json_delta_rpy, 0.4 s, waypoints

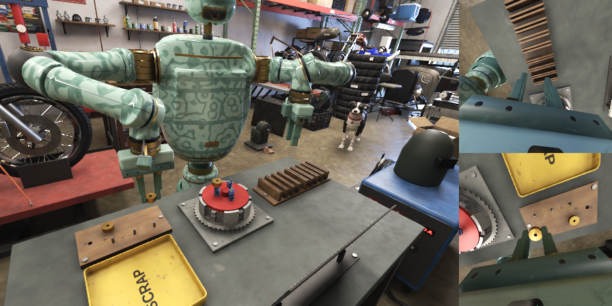R 464 -271 959, 1 0 -100, 12 -99 0, 24. L 416 171 1040, -1 1 -100, 95 -31 -1, 34. Base. Camera 951 -299 1304, -81 39 -43, 40 91 6

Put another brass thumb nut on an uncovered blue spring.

{"right": {"position": {"x": 19.3, "y": 85.2, "z": 29.3}, "rotation": {"roll": 0.2, "pitch": 0.1, "yaw": 25.3}, "grip": 0.00}, "left": {"position": {"x": -0.1, "y": 0.1, "z": 0.2}}, "base": {"forward": 0.1, "left": 0.0, "turn_left": 0.0}}
